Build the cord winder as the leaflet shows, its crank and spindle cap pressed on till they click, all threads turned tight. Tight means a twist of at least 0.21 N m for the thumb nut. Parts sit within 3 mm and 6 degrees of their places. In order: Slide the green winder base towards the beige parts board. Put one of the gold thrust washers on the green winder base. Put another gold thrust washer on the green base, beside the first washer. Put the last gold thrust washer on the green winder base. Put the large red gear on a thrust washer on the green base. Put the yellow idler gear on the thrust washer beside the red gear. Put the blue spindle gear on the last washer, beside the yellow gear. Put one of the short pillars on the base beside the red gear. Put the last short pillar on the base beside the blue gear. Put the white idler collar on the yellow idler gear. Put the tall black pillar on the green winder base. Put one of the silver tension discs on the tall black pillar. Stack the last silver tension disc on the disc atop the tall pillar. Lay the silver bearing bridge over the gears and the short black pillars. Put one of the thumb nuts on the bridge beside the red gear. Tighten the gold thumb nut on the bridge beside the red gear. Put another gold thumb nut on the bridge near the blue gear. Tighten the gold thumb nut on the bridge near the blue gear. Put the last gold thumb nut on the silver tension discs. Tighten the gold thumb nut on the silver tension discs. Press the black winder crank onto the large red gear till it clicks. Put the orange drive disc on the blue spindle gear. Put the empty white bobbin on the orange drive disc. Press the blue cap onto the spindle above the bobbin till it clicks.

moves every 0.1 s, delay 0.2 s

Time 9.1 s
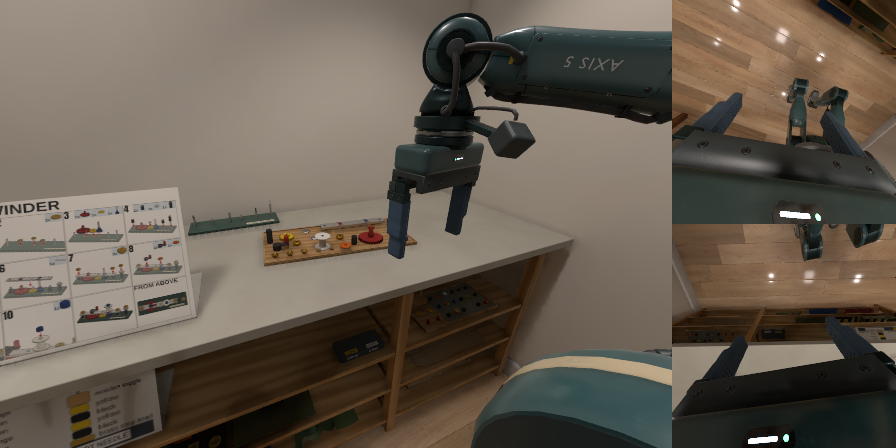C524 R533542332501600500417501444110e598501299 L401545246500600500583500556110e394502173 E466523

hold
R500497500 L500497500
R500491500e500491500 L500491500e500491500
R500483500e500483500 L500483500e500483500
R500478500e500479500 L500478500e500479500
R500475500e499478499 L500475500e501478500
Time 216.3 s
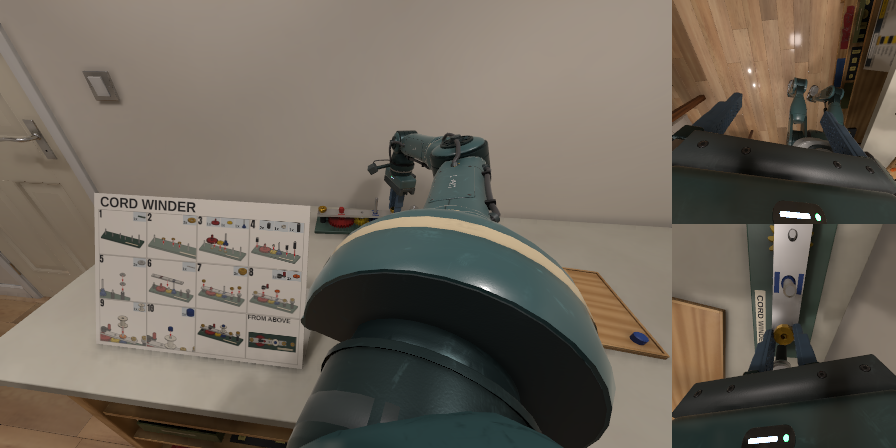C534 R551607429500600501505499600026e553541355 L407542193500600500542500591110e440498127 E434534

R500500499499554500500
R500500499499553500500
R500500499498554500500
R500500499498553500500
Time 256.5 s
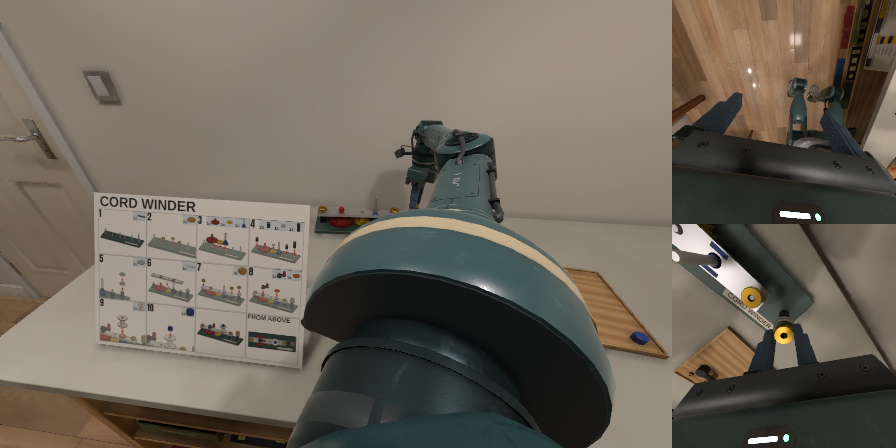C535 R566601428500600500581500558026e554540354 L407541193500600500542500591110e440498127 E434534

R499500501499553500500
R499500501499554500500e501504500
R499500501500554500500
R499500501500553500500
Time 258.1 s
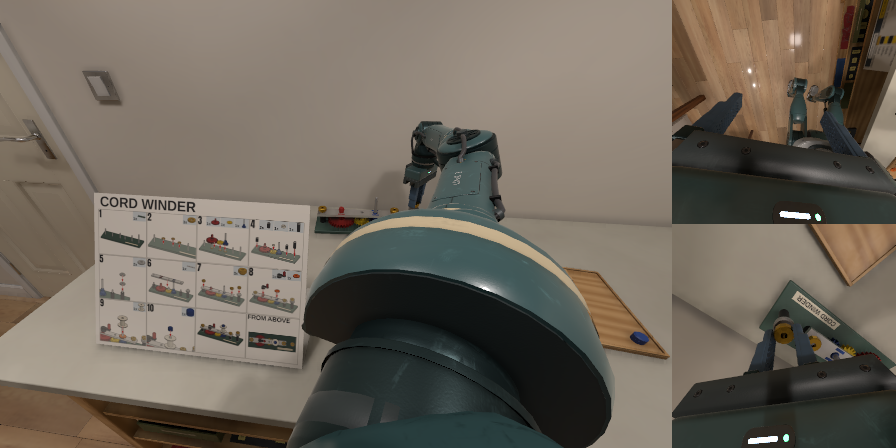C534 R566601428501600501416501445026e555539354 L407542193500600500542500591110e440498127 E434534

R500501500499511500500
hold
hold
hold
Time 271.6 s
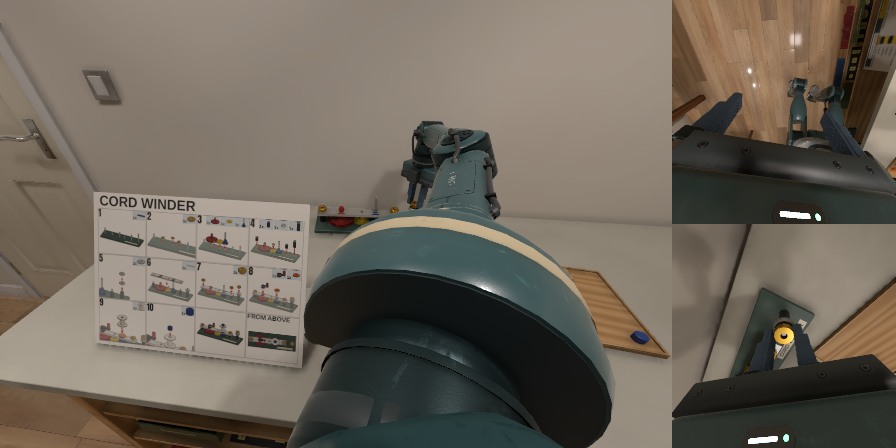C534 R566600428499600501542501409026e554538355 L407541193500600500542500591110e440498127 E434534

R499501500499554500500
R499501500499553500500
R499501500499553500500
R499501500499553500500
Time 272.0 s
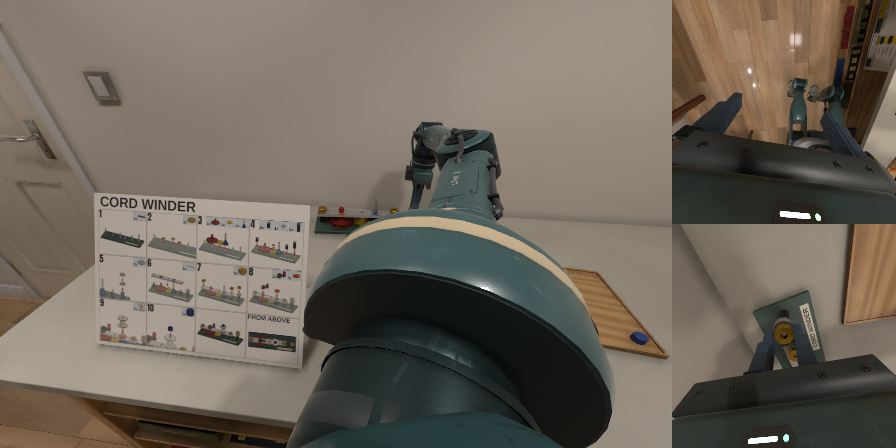C534 R566601428500600501462501408026e555538354 L407542193500600500542500591110e440498127 E434534

R499501500498554500500
R499501500499549500510
R499501500500531501500
R500502500500511501500
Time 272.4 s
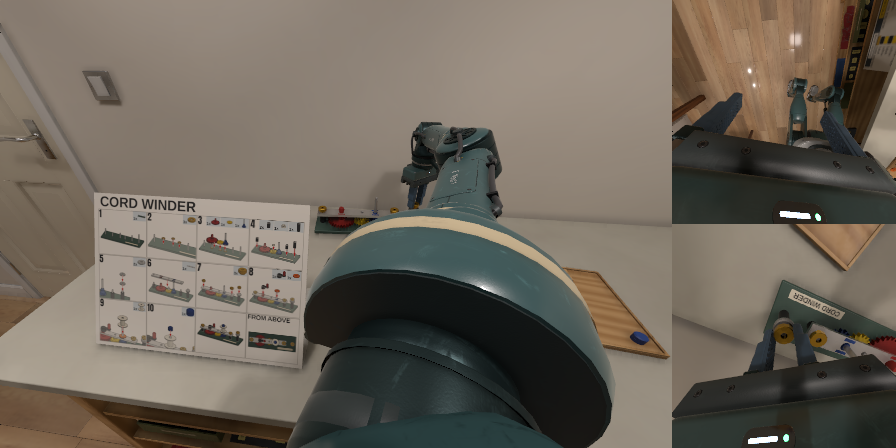C534 R566601428501600501407501464026e555538354 L407541193500600500542500591110e440498127 E434534

hold
hold
R500499500
hold
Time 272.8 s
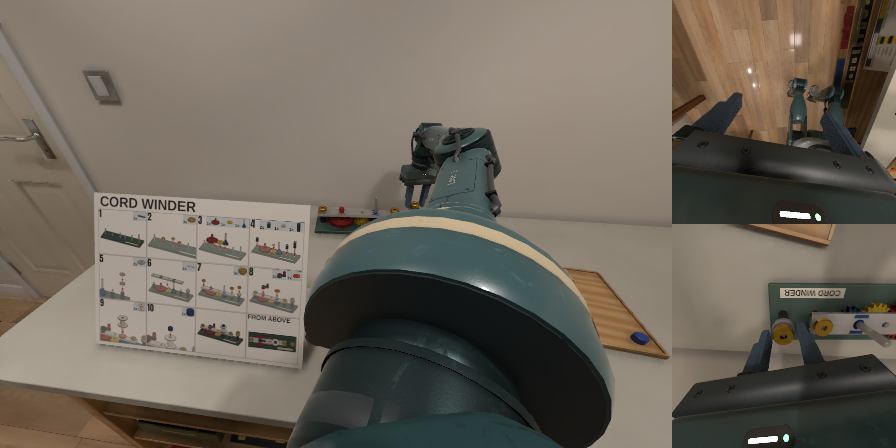C535 R566602428500600501402500482036e554538354 L407541193500600500542500591110e440498127 E434534

hold
hold
R500500500500478500500
R500500500500455500500
R500500500501448500500
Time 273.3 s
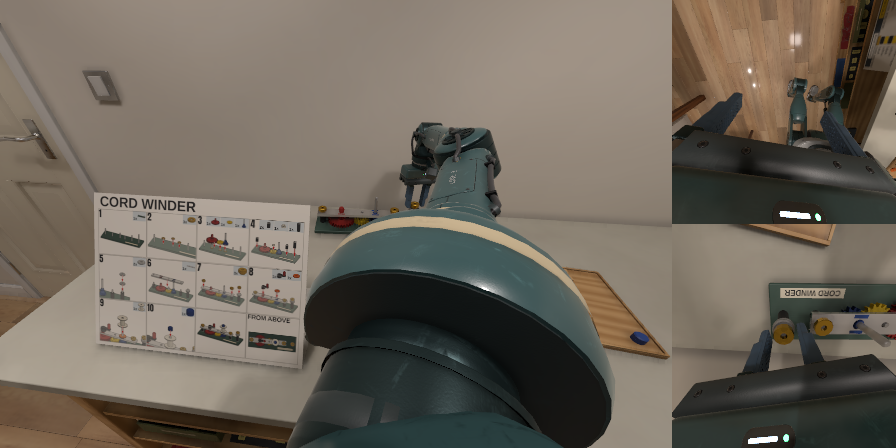C535 R566601428500600501409500459036e554538354 L407541193500600500542500591110e440498127 E434534

R500500500501447501500
R500500500501448501500e502504500
R499500501501448500500
R499500500501447500500
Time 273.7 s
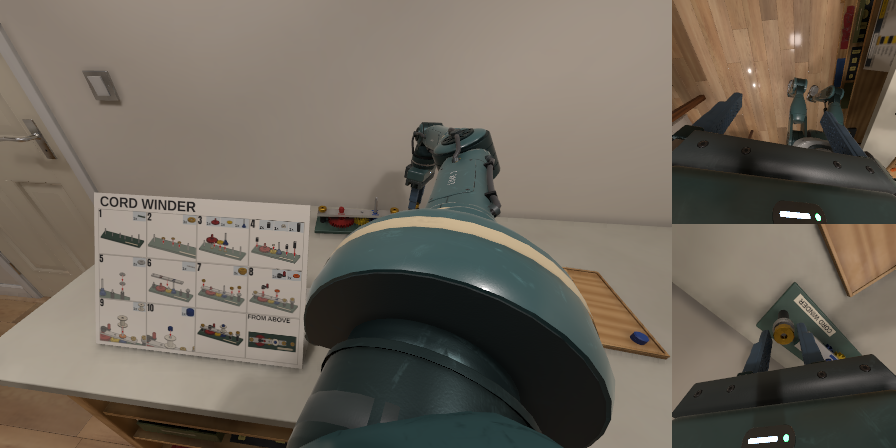C535 R566601428500600501457500410036e555539354 L407541193500600500542500591110e440498127 E434534

R500500500501447500500
R501500500501447500500
R500500500500448500500
R500500500500448501500
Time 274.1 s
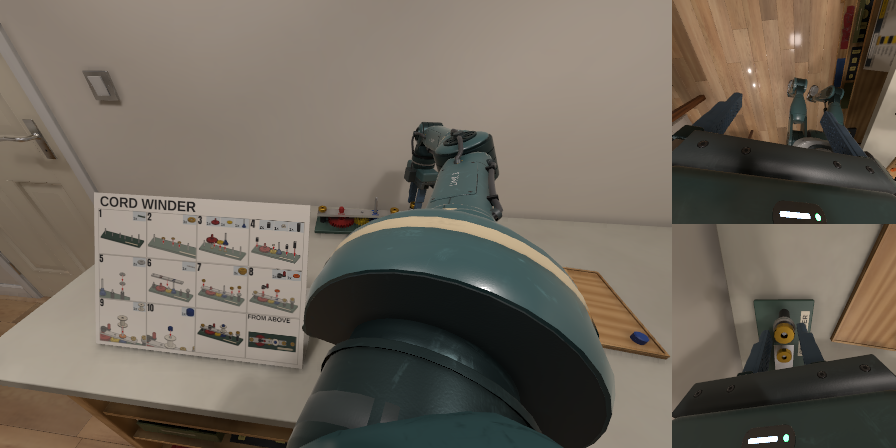C535 R566601428500600501537501407036e554539354 L407541193500600500542500591110e440498127 E434534

R500500500501448501500
R500500500501448501500
R500500500501448501500
R500500500501448501500
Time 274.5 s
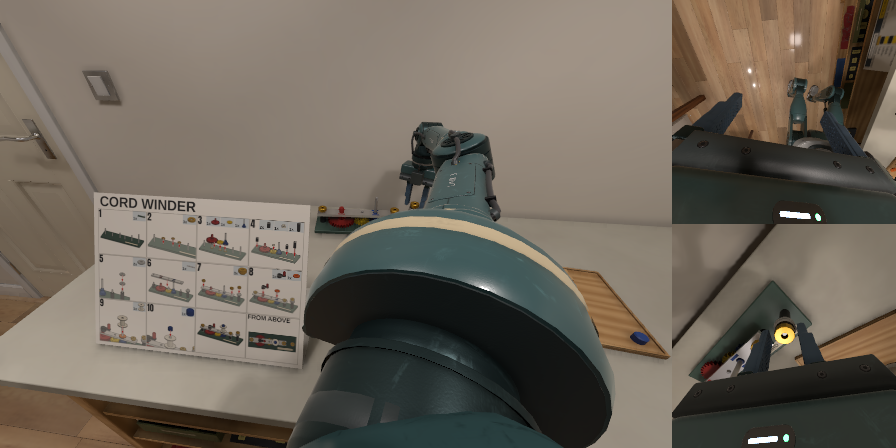C534 R566601428499600500592500462036e553540355 L407541193500600500542500591110e440498127 E434534

R500500500501447500500
R500500500501447500500
R500500500501448501500
R501500500501448501500
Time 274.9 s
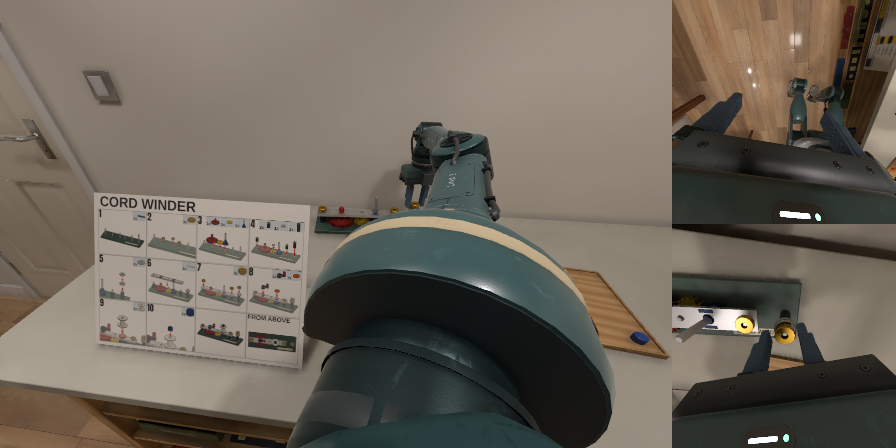C535 R566601428500600499591500541036e553540355 L407541193500600500542500591110e440498127 E434534

R501500500501447500500
R500500500501447500500
R500499501501451501480
R500499501500469501500
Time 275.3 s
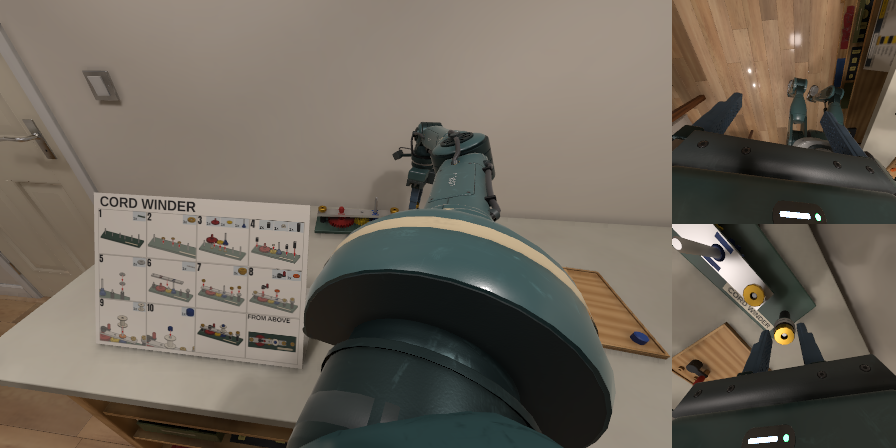C535 R566601428501600500533500594036e554540355 L407541193500600500542500591110e440498127 E434534

R499500500500492500500
R500501500500519500500
R500501500499539500500
R500501500499548499500e501503500
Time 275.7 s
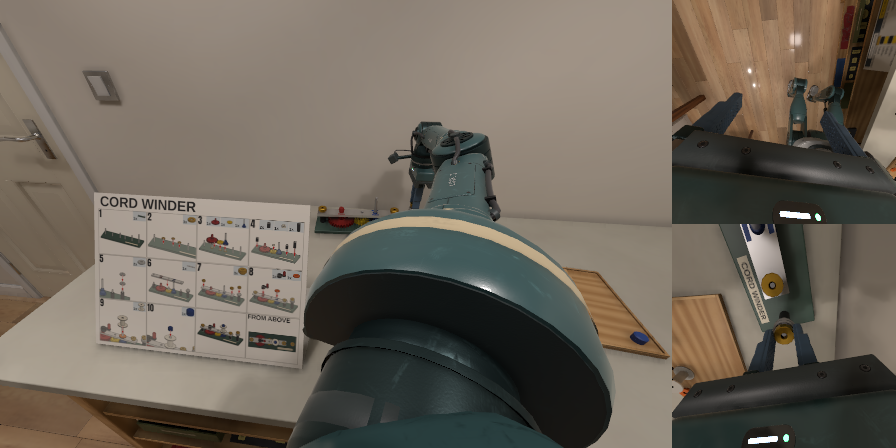C534 R566601428500600500527500596026e554540355 L407541193500600500542500591110e440498127 E434534

R500501500499549499500
R500501500499550500500
R500501500499550500500
R500501499499549500500
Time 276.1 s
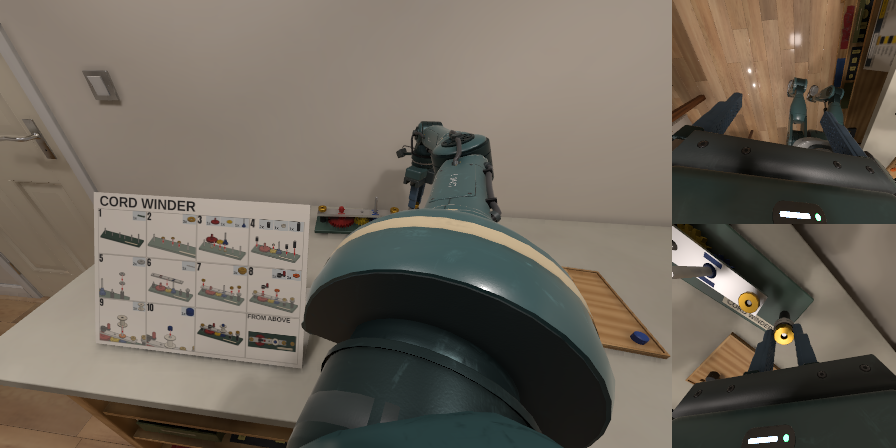C534 R566601428500600500581500559026e554540355 L407541193500600500542499591110e440498127 E434534

R499501499499548500500
R499501499498549500500
R499501499498550500500
R499501499499549500500
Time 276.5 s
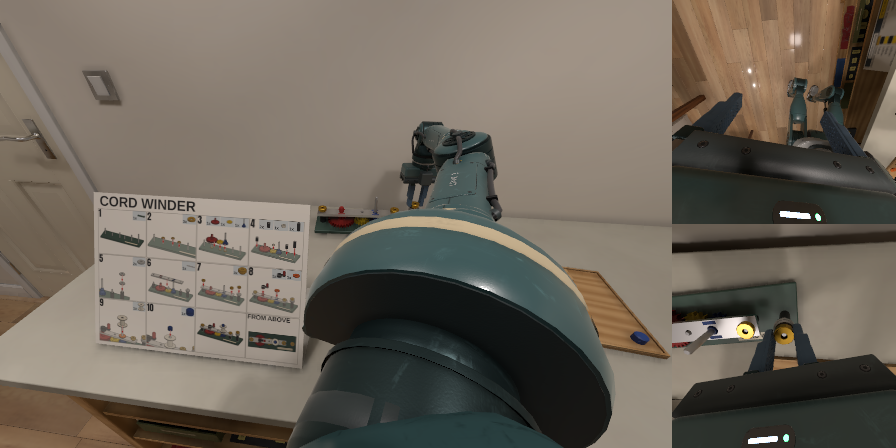C535 R566601428500600500599501487026e554540355 L407541193500600500542500591110e440498127 E434534

R499501499499549500500
R499501499498549500500
R499501500498548500500
R499501500499543499500
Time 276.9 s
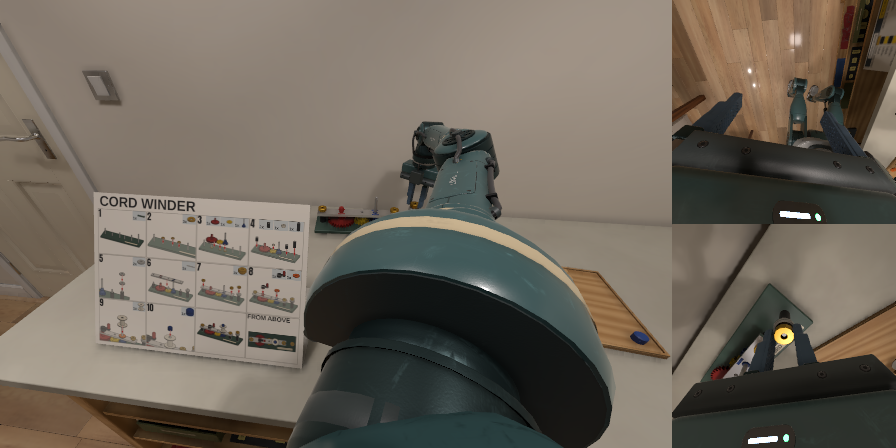C534 R566601428499600501556501417026e554539355 L407541193500600500542500591110e440498127 E434534

R499501500499537499500
R498501500499535500500e502503500
R498501500499535500500
R499501500499535500500
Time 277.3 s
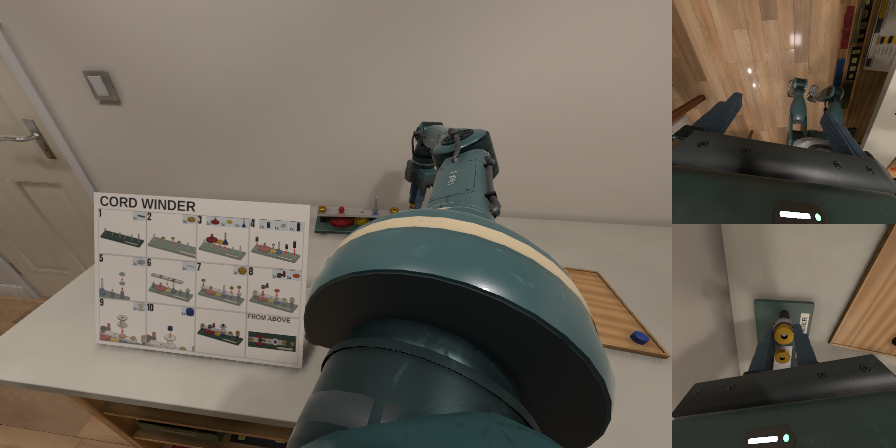C534 R567601428500600501510501400026e555539354 L407541193500600500542500591110e440498127 E434534

R500501500500533500500
R500501500500521500500
R501501500499508500500
hold
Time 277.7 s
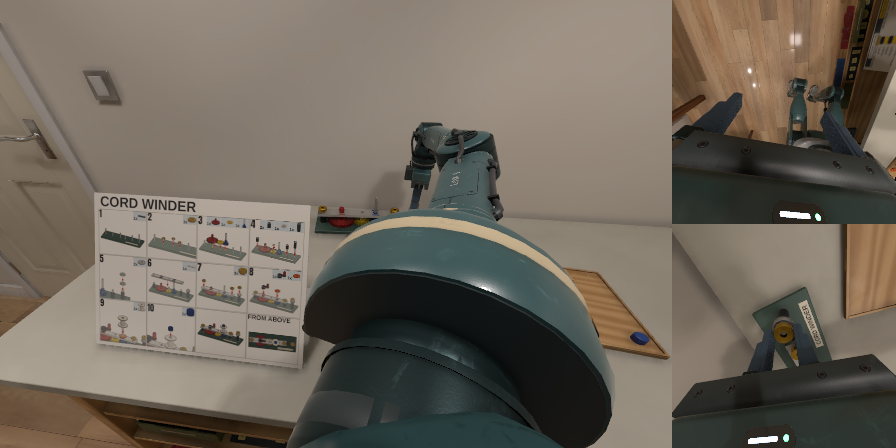C535 R566602428500600501467501406027e555539354 L407542193500600500542500591110e440498127 E434534

hold
R500500500500500500500
hold
R500500500500507500500
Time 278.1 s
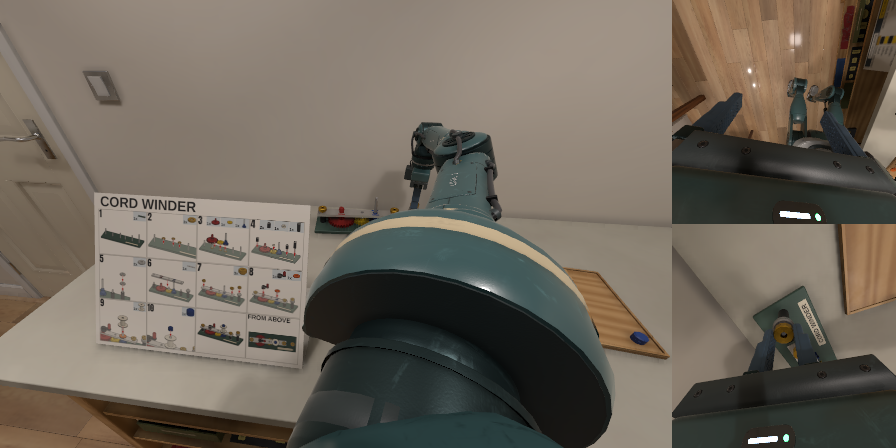C535 R566601428500600501465500406026e554539354 L407541193500600500542500591110e440498127 E434534

R500500500500519500500
R501500500500520500500
R500500500499511500500
R500500500
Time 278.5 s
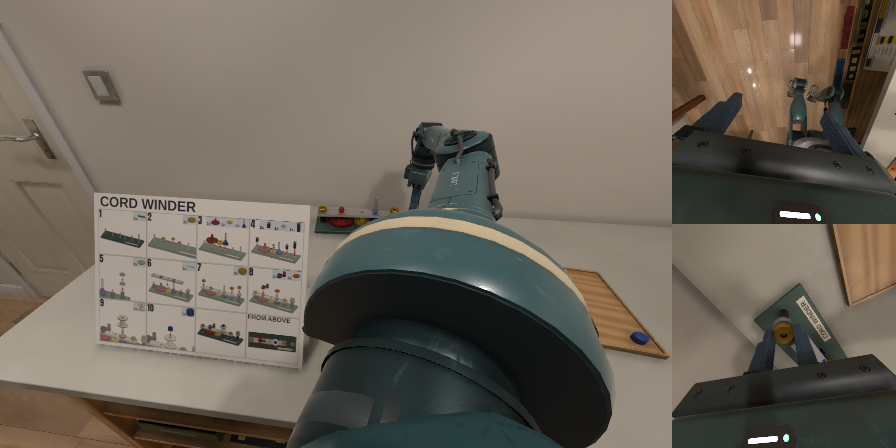C535 R566601428500600501448501414026e555539354 L407541193500600500542500591110e440498127 E434534

R500500500500502500500
hold
hold
R500500500500501500510
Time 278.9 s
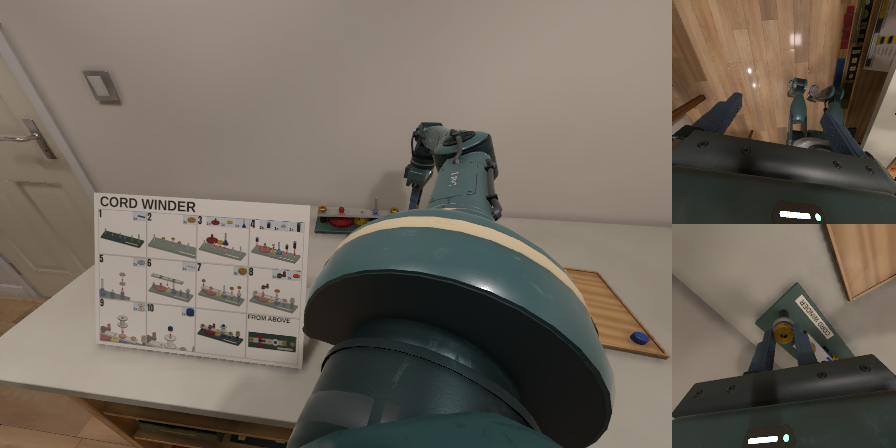C535 R566601428500600501446501416026e554539354 L407541193500600500542500591110e440498127 E434534

hold
hold
R500501500500501500500
R500496500
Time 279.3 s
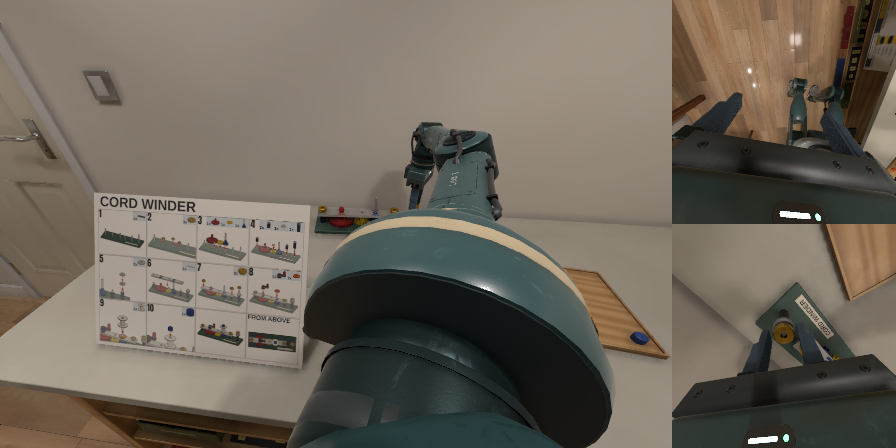C535 R566601428500600501446501416036e554539354 L407541193500600500542500591110e440498127 E434534

R500488500
R499483495500499499500
R497481487499498498500
R495484477498497497505
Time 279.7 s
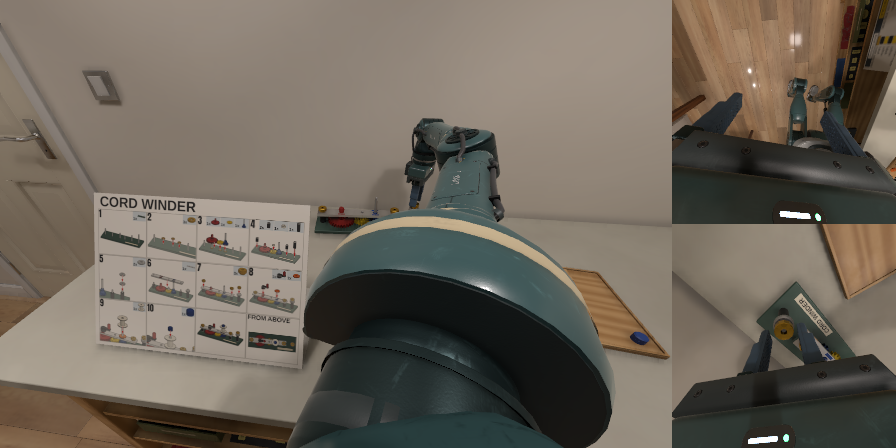C535 R566596426501600500446501416036e557536353 L407541193500600500542500591110e440498126 E434534

R492492467498496496500e529473475
R490499459497495495500
R489504451497494494500
R487507443496493493500
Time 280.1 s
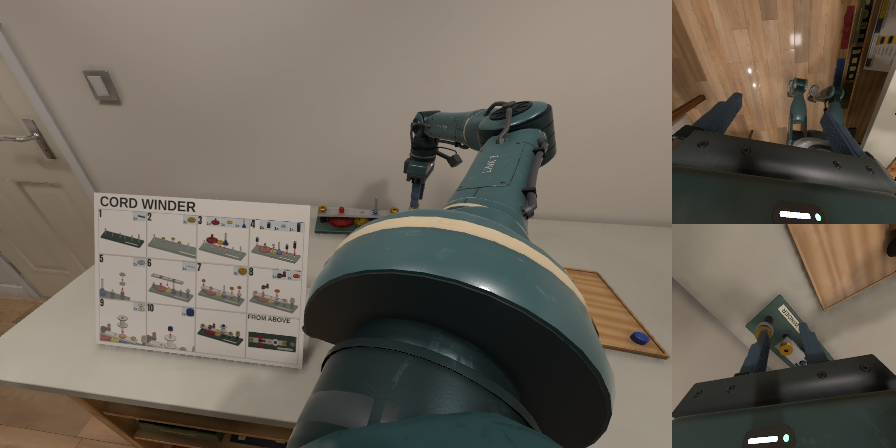C534 R562594414507600497450501413041e568524343 L407541193500600500542500591110e440498127 E434534

R486510439496492493500e515477473
R486513439496492493500e511481477
R487514440496493492500e505481482
R487512442496493492500e501482486
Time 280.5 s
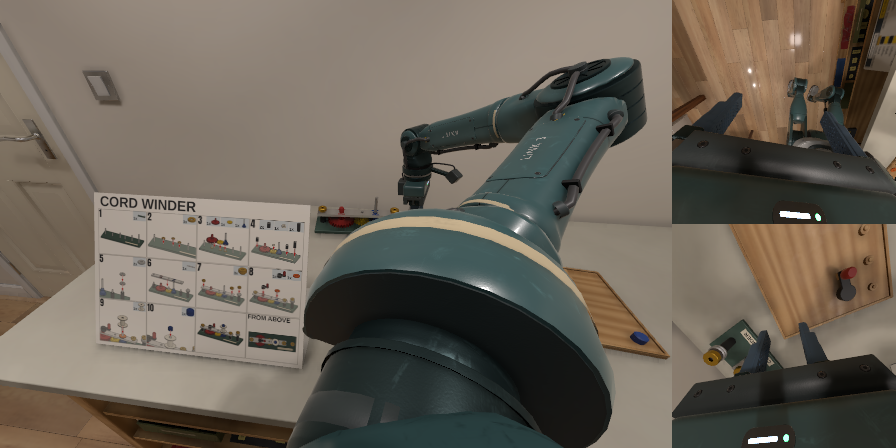C535 R555599384520598493462501408041e575513330 L407541193500600500542500591110e440498127 E434534

R489511453497494494500e499489492
R493512467498496496500
R496512482498498498500
R498509493
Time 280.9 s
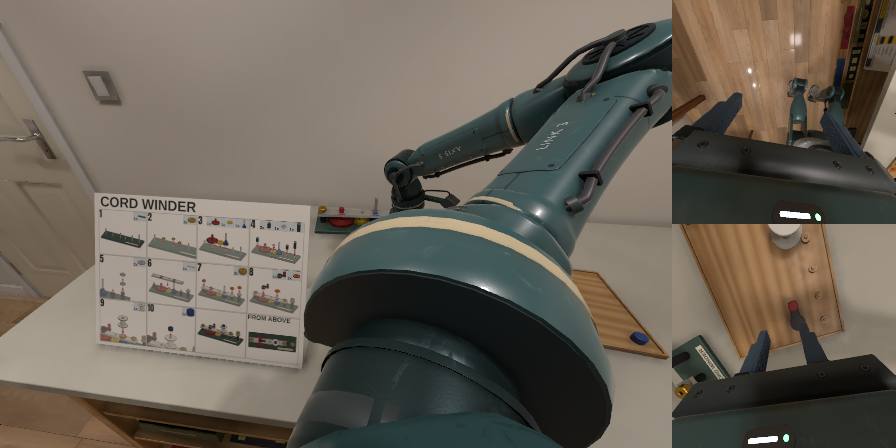C534 R551604366529595492469501405041e575507326 L407542193500600500542500591110e440498127 E434534

R499505499
hold
hold
hold
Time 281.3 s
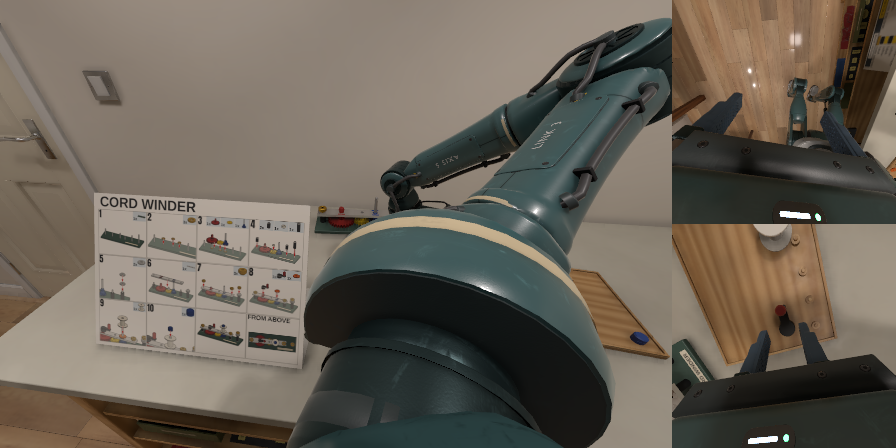C535 R551606365529595491469500405041e574508327 L407542193500600500542500591110e440498127 E434534

hold
R501505500
R501510499
R501516499
R501522499
R500524500
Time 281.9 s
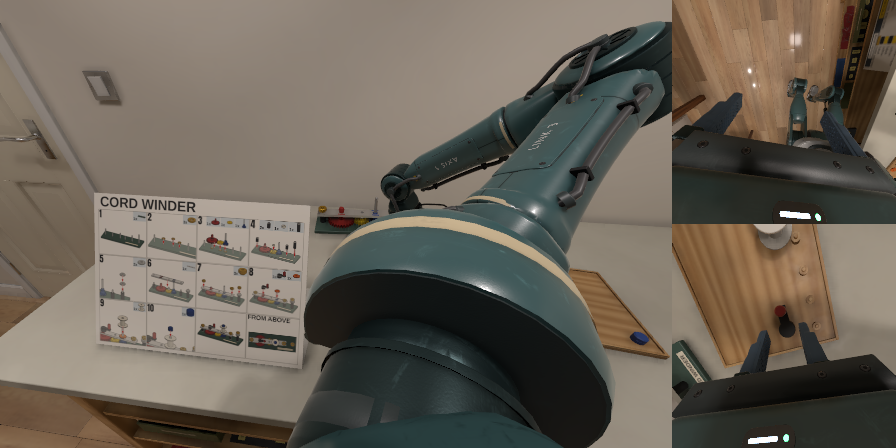C535 R551609365529595491469500405041e573509329 L407542193500600500542500591110e440498127 E434534

R500522500500500500493
R500516499
R500510500501500500479e500507504
R500505500
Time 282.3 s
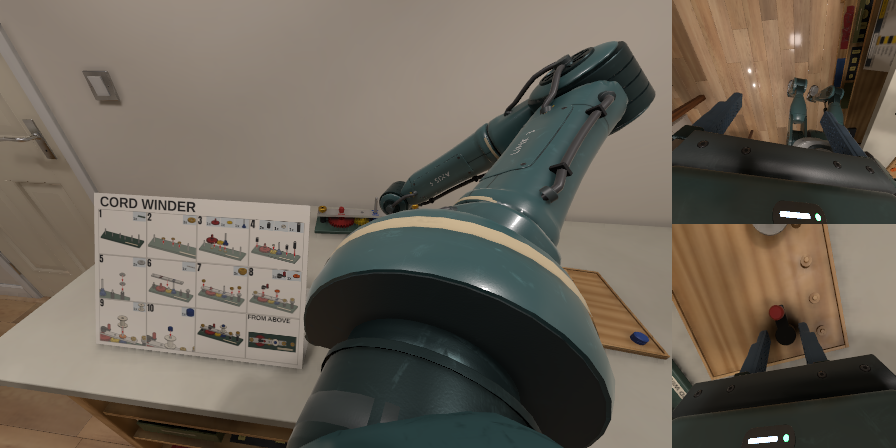C535 R551619364529595490469500405034e571513334 L407542193500600500542500591110e440498126 E434534

hold
hold
R500502500
R500496500
R500488501
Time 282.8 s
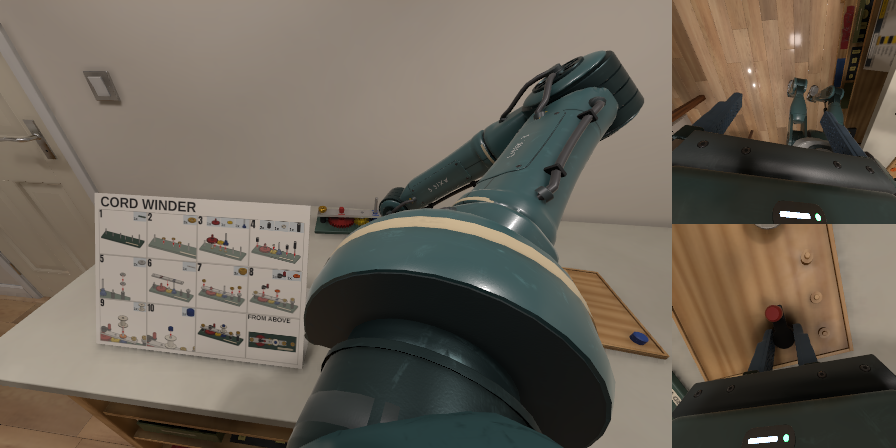C534 R551620365529595491469501405026e572514335 L407542193500600500542499591110e440498127 E434534

R498478504
R494473509499499500500
R486476522499498500500
R478482534500497500500
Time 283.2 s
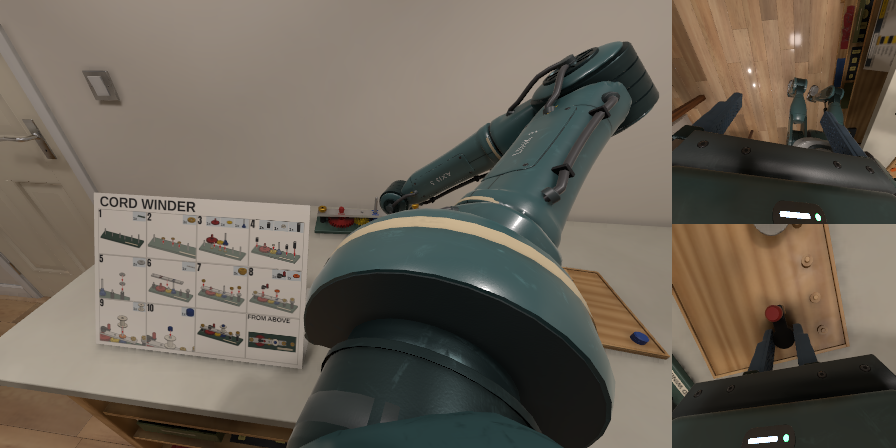C534 R550612367529595491470500405026e573511331 L407542193500600500542500591110e440498127 E434534

R472485542500497500500
R469484547500497500500e484524527
R468485549500496500500e481530529
R468486550501496500500
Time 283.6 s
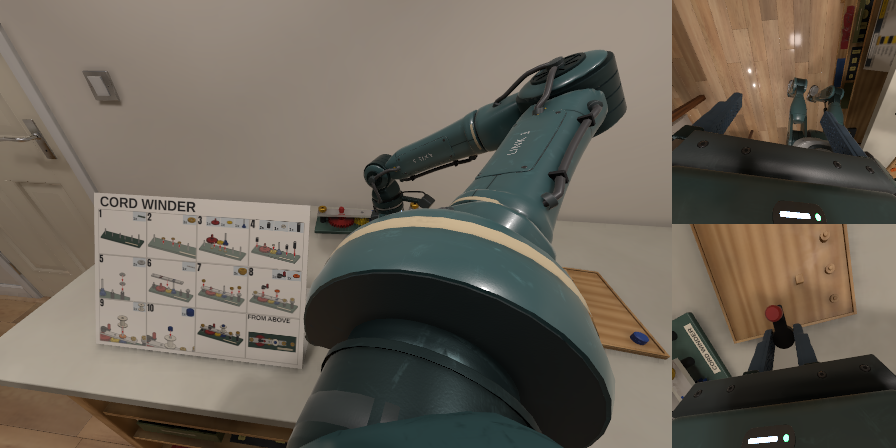C535 R540605382529595492474500404026e567518341 L407542193500600500542500591110e440498127 E434534

R468490551501496500500
R468494551501496500500
R469497550501496500500
R471498548501497500500
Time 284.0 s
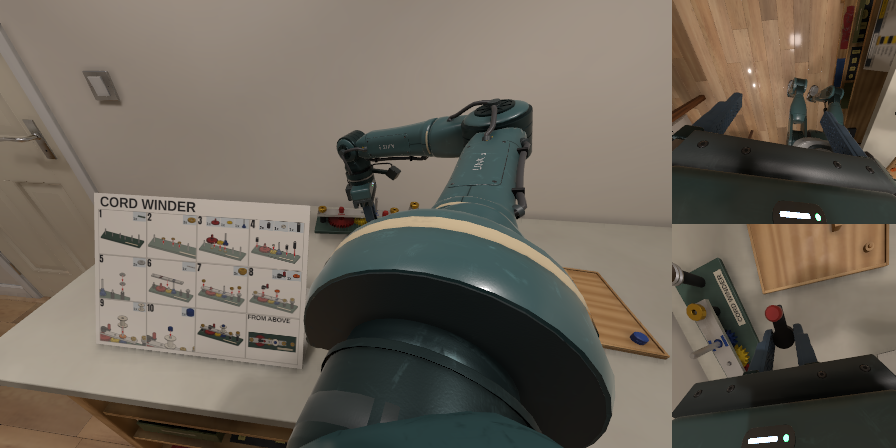C534 R526599405530595493480500402026e554535354 L407542193500600501542499591110e440498127 E434534

R474500541501497499500
R477501534501497499500
R482501527502497499500
R489503517
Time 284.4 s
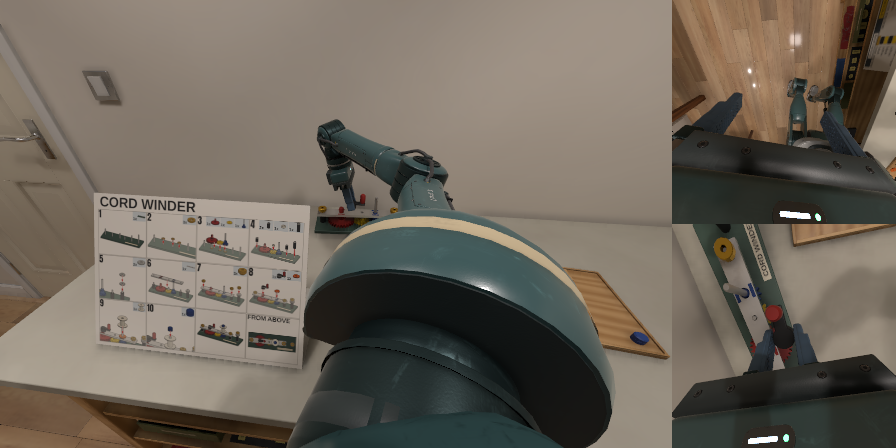C535 R514599424529595494484498401026e528554361 L407541193500600500542500591110e440498126 E434534

R495506510
R499506505
R500504502
hold
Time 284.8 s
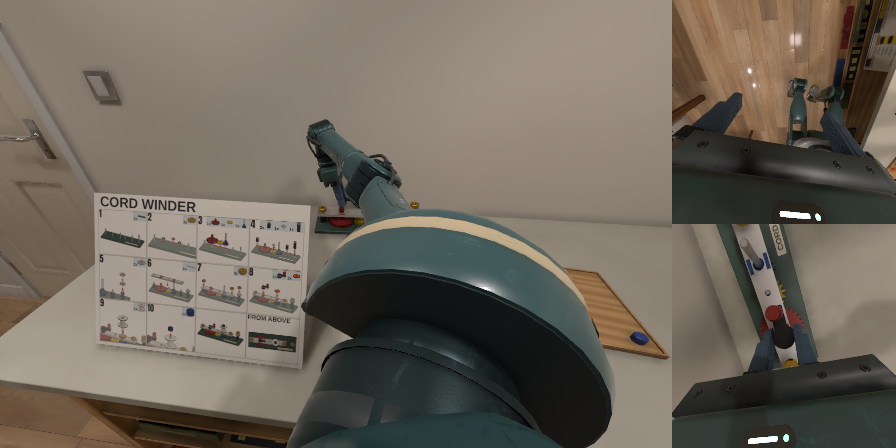C535 R510601430530595496486500401026e517553362 L407542193500600500542500591110e440498126 E434534

hold
hold
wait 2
R500503503500498500500
R499506506500496500500
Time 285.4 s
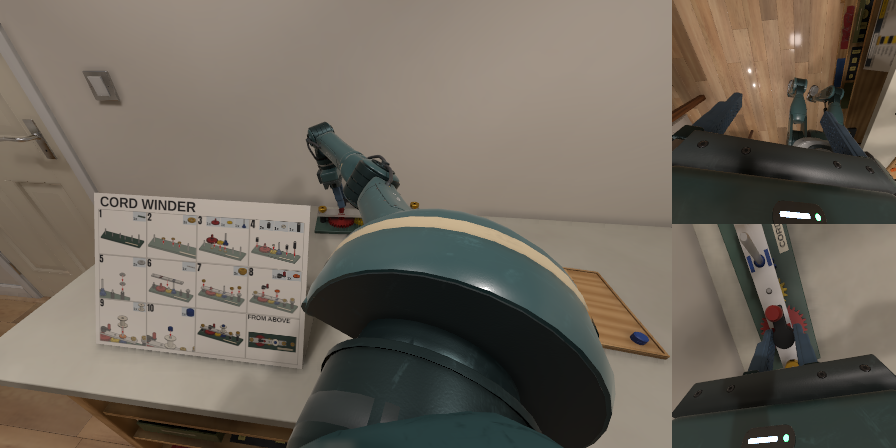C535 R510601431530595496487500401026e517554362 L407542193500600500542500591110e440498127 E434534

R499506504500497500500
R500504501
R500504500
R500504500
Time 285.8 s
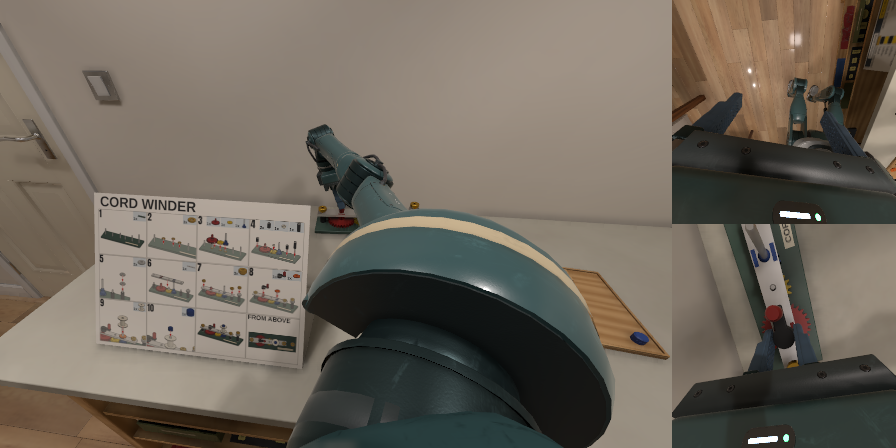C535 R510604432530595497490500400026e515553362 L407542193500600500542500591110e440498127 E434534

R500505500
R500505500
R500506500
R500506500
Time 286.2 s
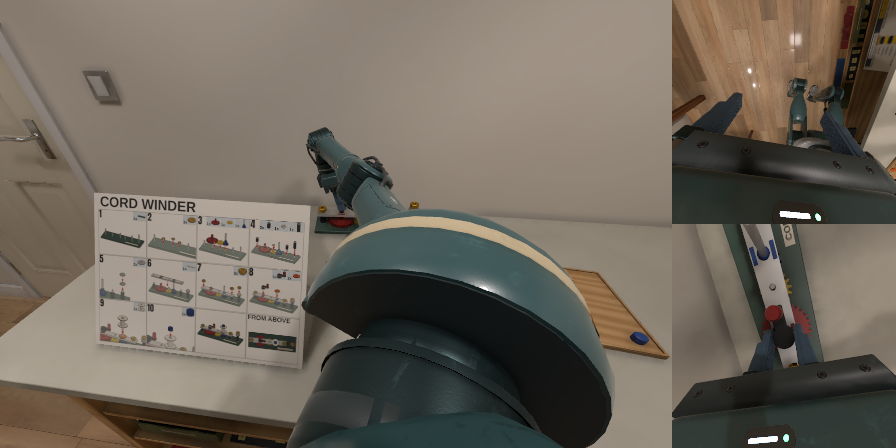C535 R510606432530595497490500401026e514554362 L407542193500600500542500591110e440498127 E434534

R500505500
R500504500
hold
hold
